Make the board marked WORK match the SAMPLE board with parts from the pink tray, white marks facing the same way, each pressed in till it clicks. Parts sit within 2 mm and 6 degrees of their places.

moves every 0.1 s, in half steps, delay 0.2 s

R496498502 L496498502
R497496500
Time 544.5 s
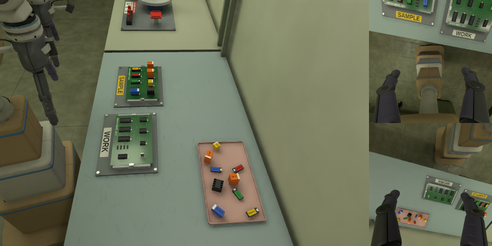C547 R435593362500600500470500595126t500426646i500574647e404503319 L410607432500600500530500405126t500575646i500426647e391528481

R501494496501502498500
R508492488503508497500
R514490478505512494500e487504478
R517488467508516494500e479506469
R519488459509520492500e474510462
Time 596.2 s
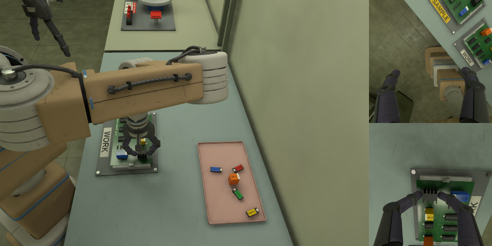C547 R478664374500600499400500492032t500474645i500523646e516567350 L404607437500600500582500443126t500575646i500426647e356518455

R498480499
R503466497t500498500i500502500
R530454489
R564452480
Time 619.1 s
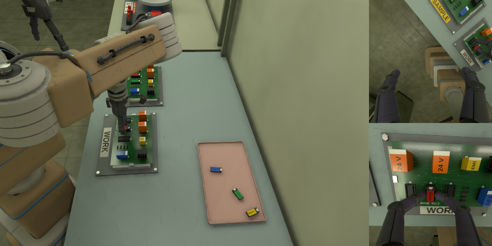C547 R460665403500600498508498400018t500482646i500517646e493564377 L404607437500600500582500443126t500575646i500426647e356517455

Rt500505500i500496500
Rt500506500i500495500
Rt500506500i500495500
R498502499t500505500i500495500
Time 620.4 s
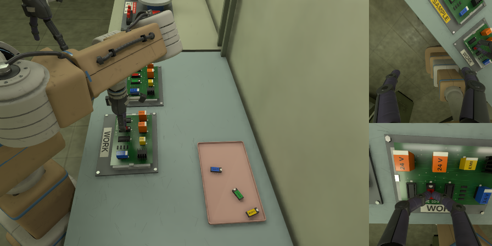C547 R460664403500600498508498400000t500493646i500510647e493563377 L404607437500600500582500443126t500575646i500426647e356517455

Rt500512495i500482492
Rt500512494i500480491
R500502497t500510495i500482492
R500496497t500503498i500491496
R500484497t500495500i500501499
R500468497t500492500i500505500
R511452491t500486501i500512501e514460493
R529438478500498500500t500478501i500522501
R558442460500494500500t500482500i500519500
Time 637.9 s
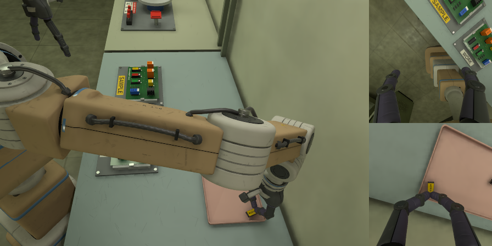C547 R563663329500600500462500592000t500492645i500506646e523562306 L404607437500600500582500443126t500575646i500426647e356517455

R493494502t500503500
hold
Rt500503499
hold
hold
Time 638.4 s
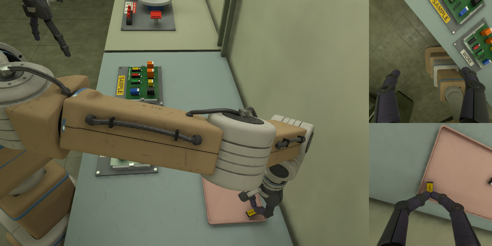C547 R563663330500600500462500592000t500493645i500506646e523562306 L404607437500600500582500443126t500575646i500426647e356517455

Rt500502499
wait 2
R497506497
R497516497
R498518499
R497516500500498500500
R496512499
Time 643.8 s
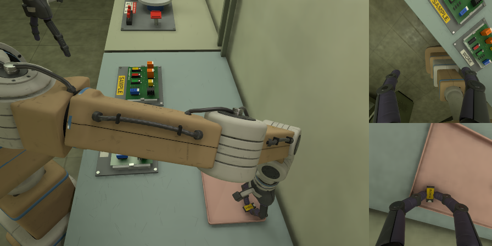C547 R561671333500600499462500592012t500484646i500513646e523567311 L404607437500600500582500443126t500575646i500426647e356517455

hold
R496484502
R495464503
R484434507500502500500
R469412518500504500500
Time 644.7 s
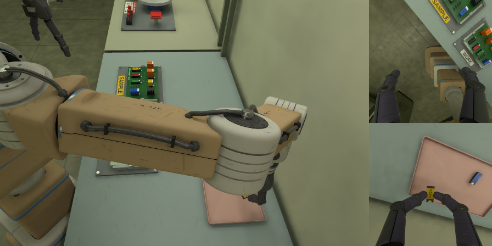C547 R555655338501600500464500593011t500485646i500513646e523559303 L404607437500600500582500443126t500575646i500426647e356517455

R395494581500508503500e509494555
R393496580500508503500
R393496580500508503500
R396496577502508501500
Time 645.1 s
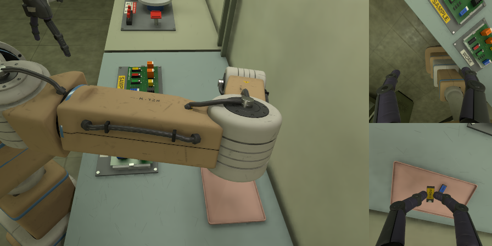C547 R534650355501600500470500595011t500485646i500513646e524557308 L404607437500600500582500443126t500575646i500426647e356517455

R393498580502508501500
R394498578500508503500e485496611
R397496578499508502500e474488614
R399496577500508500500e464496611
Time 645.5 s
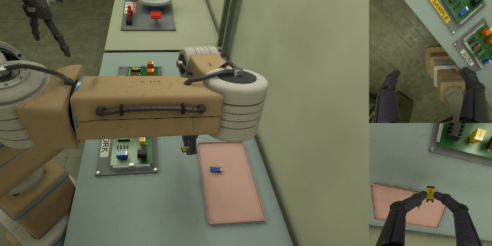C547 R512650373500600500476500597011t500485646i500513646e524558326 L404607437500600500582500443126t500575646i500426647e356517455

R397498575502508501500e455504606
R394496578502510501500e441494610
R394498578502510501500e431496607
R397498578500508500500e421504596
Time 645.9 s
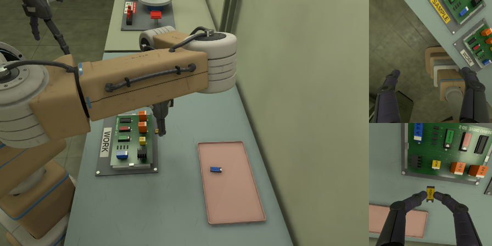C547 R490650390500600500482500598011t500485646i500513646e516557350 L404607437500600500582500443126t500575646i500426647e356517455

R400504575502506501500e418512585
R408516569502506501500
R436538548
R468554523
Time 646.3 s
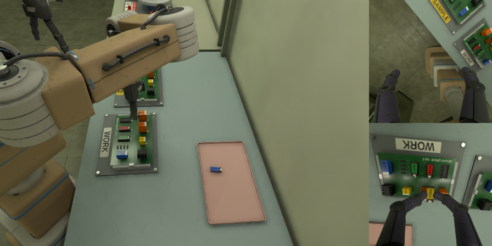C547 R468651407500600499488501599011t500485646i500513646e499557372 L404607437500600500582500443126t500575646i500426647e356517455

R489550507503500500500
R501532498
R503514497
hold
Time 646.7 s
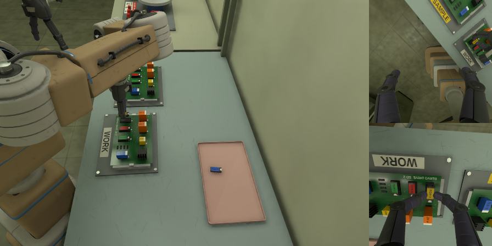C547 R458661415500600499490501599011t500485646i500513646e488565379 L404607437500600500582500443126t500575646i500426647e356517455

hold
R500498497
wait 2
R501498496
R502498494
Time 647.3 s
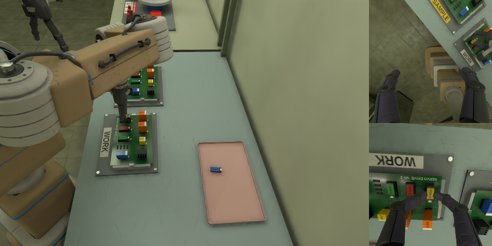C547 R459663415500600500490500599011t500485646i500513646e489567379 L404607437500600500582500443126t500575646i500426647e356517455

hold
R500498497
hold
hold
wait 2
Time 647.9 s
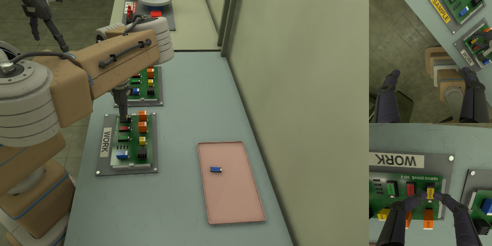C547 R459663414500600500490500599011t500485646i500513646e489567379 L404607437500600500582500443126t500575646i500426647e356517455

hold
R498502496
R500506494
R498506496
R500504497
R500504497
R500504497
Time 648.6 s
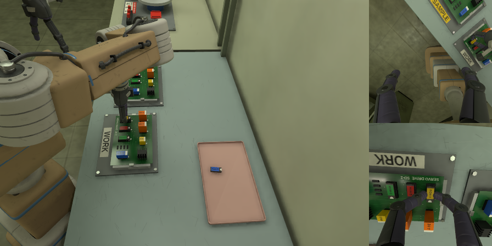C547 R459664414500600500490500599011t500485646i500513646e489568379 L404607437500600500582500443126t500575646i500426647e356517455

hold
hold
hold
Rt500504498i500494498
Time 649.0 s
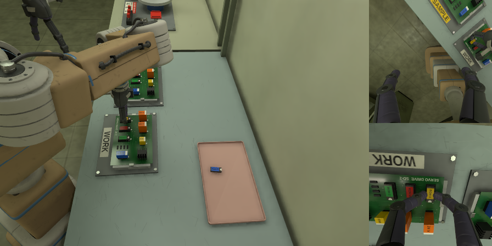C547 R459665414500600500490500599011t500485646i500513646e489568378 L404607437500600500582500443126t500575646i500426647e356517455

Rt500501500i500499500
Rt500498500i500502500
Rt500496500i500504500
Rt500497500
Rt500498500
hold
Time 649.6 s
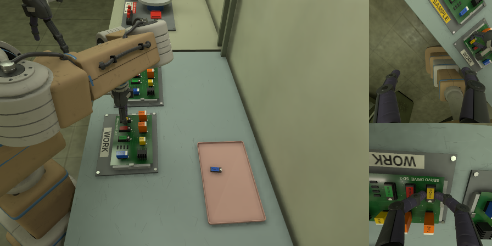C547 R459666414500600500490500599017t500482646i500516646e489568378 L404607437500600500582500443126t500575646i500426647e356517455

Ri500501501
R500492497i500502501
R500482497
R500478497t500505500i500495500
R500482497i500495500
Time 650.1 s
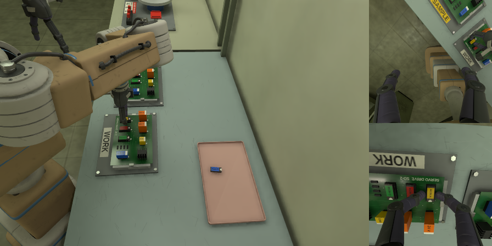C547 R459665414500600500490500599021t500481646i500518647e489568378 L404607437500600500582500443126t500575646i500426647e356517455

R500490497t500505500i500495500
Rt500505500i500495500
R498498499t500505500i500495500
R498502499t500505500i500495500
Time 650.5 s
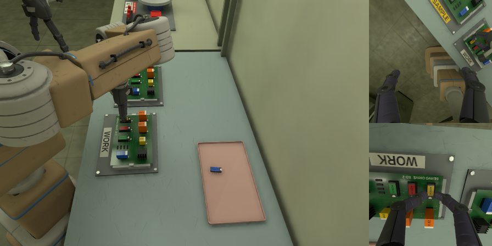C547 R459662414500600500490500599011t500486646i500514647e489566378 L404607437500600500582500443126t500575646i500426647e356517455

R500506497t500505500i500495500
R500508497t500505500i500495500
R500508497t500502499i500497499
R498508496t500506497i500490496
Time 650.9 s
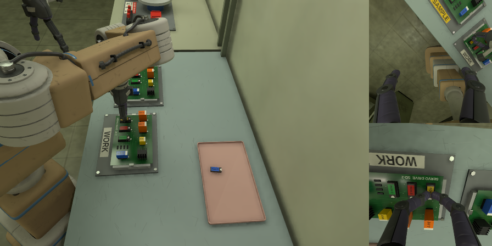C547 R459663414500600500490500599000t500493646i500508647e489567378 L404607437500600500582500443126t500575646i500426647e356517455

R500508494498500499500t500511494i500484492
R500508494t500514493i500481491
hold
Ri500484492
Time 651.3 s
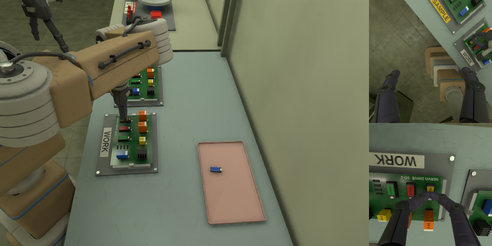C547 R459664414500600500490500599000t500493646i500505645e489567379 L404607437500600500582500443126t500575646i500426647e356517455

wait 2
R500498497t500511495i500486494 Le497508497
R500490497t500504497i500495497
R500476497t500485500i500516501
R500458497t500477500i500526501
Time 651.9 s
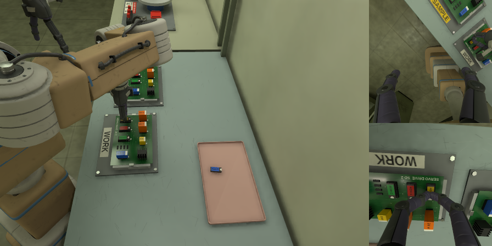C547 R459664414500600500490500599000t500493646i500504645e489568379 L404607437500600500582500443126t500575646i500426647e356518455

R498430496t500479501i500524502e507448501
R497404497e504414501
R498402496t500496500e503410497
R500412494e502424491
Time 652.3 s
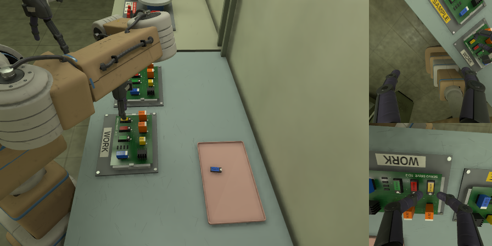C547 R459655414500600500490500599035t500473646i500525646e491562378 L404607437500600500582500443126t500575646i500426647e356518455

R500436497e497450495
R500460497e495468496
R500480497e496482499
hold
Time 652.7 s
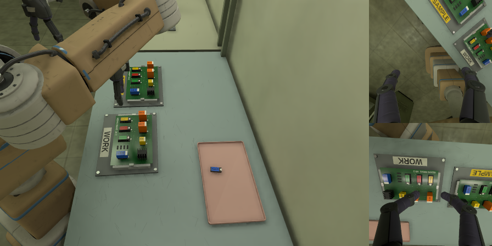C547 R459637414500600500490500599044t500469646i500530647e491545377 L404607437500600500582500443126t500575646i500426647e356518455

hold
hold
hold
hold
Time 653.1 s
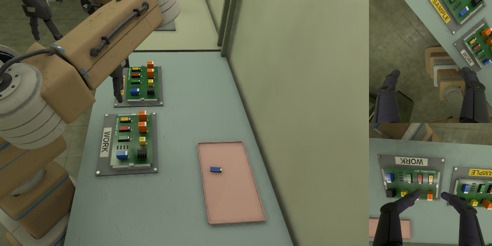C547 R459635414500600500490500599044t500469646i500530647e491543377 L404607437500600500582500443126t500575646i500426647e356518455

hold
hold
hold
hold
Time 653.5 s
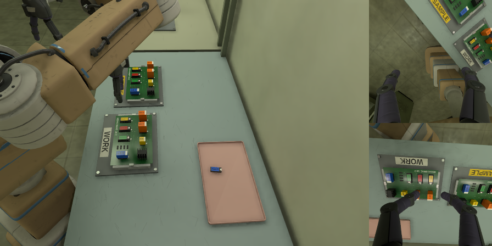C547 R459635414500600500490500599044t500469646i500530647e491543377 L404607437500600500582500443126t500575646i500426647e356518455

hold
hold
hold
hold
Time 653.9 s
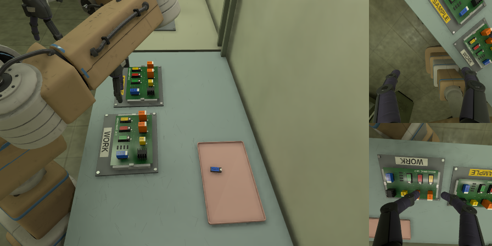C547 R459635414500600500490500599044t500469646i500530647e491543377 L404607437500600500582500443126t500575646i500426647e356518455

done
